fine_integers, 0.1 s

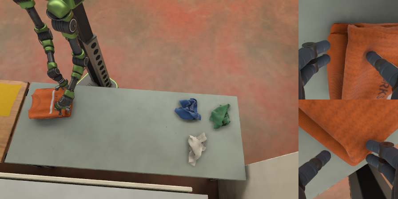R 311 145 896, 6 -9 -99, 5 -99 9, 52, tips 0 -35 146, 12 34 147, -12 34 147. L 465 275 896, 6 -9 -99, 64 -76 10, 53, tips 0 36 145, 12 -34 147, -12 -34 147. Base. Camera 530 1235 2599, -33 -24 -91, -62 79 2
31078,14484,89647,30507,856,872,5188,0,-3517,14568,1152,3367,14666,-1152,3395,14654,46526,27507,89581,28560,10431,347,5288,0,3570,14547,1152,-3434,14665,-1152,-3422,14650,0,0,0

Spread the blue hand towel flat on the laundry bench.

31309,13850,93091,30340,851,1037,6063,0,-3817,14568,1151,3767,14666,-1151,3795,14654,46995,27218,93194,28564,10449,338,6179,0,3970,14547,1151,-3834,14665,-1151,-3822,14650,-2,-4,-1
